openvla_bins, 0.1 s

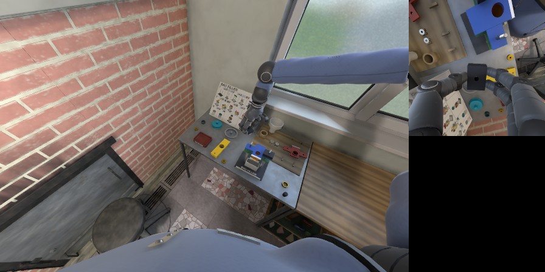R 276 -48 880, 0 63 78, -86 40 -32, 34, tips 0 -29 176, 15 27 178, -15 27 178. Base. Head 2 50. Camera 1669, 0 -64 -77

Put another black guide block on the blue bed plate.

128 133 111 128 119 117 33 128 128 128 128 128 128 128 128 128 128 128 128 128 128
